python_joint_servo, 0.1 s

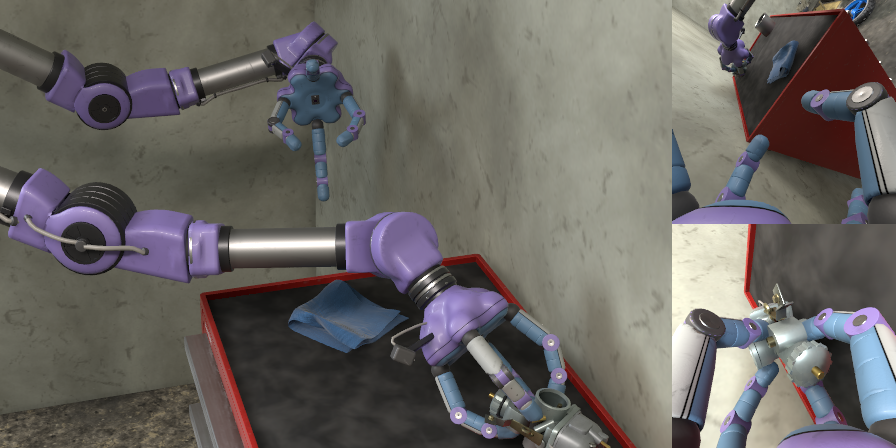R joints 61 12 31 -21 -62 -64, 910 -584 56, 53 -65 -54, 31 75 -59, 36, tips 0 -33 177, 34 0 174, -3 22 173, -31 8 176. L joints 49 9 54 127 -127 52, 720 104 128, -5 -96 -28, -99 7 -7, 60, tips 0 40 179, 146 0 157, 0 -40 179, -146 0 158. Camera 533 -1660 905, 11 88 -47, 99 -12 0
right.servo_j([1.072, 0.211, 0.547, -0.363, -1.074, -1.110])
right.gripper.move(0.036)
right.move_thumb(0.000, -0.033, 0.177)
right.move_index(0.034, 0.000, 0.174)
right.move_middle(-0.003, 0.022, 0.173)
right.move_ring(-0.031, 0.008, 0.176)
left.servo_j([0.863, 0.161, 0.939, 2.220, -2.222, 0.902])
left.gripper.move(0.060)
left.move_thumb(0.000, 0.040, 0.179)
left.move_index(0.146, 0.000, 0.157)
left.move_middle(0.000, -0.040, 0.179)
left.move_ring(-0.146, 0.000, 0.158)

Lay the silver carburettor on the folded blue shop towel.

right.servo_j([1.047, 0.211, 0.637, -0.310, -1.140, -1.136])
right.gripper.move(0.021)
right.move_thumb(0.000, -0.014, 0.168)
right.move_index(0.022, 0.001, 0.169)
right.move_middle(0.003, 0.011, 0.168)
right.move_ring(-0.011, -0.015, 0.164)
left.servo_j([0.862, 0.162, 0.941, 2.221, -2.223, 0.902])
